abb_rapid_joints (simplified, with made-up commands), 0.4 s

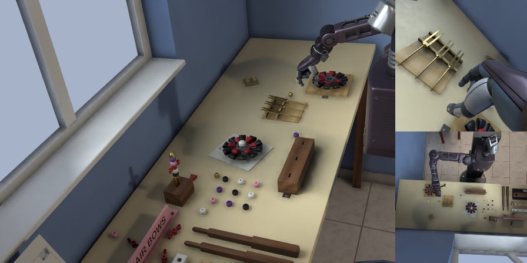R joints 49 98 -63 109 84 -48 14, 386 -437 85, -15 -1 -99, 99 2 -15, 24, tips 13 14 105, 13 64 106, 5 37 62, -8 34 55, -18 33 50. Torso joints 627. Base. Camera -8 1183 1021, 40 -73 -55, -91 -40 -13
MoveAbsJ [49.2,98.4,-63.1,108.8,83.8,-47.6,14.0], v10, fine, tool0;
g_MoveTo 23.7;
Set_thumb [12.7,14.2,104.7];
Set_index [12.7,64.2,105.6];
Set_middle [5.1,36.9,61.9];
Set_ring [-8.3,33.9,55.5];
Set_little [-18.0,33.2,49.9];
Set_torso [627.1];
Set_base [0.0,0.0,0.0];

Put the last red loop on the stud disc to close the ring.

MoveAbsJ [51.2,84.0,-57.5,117.9,65.3,-62.1,38.3], v300, fine, tool0;
Set_thumb [12.9,15.0,104.7];
Set_index [13.0,64.0,105.9];
Set_middle [5.0,36.9,62.0];
Set_ring [-8.3,33.9,55.1];
Set_little [-17.7,33.2,49.5];
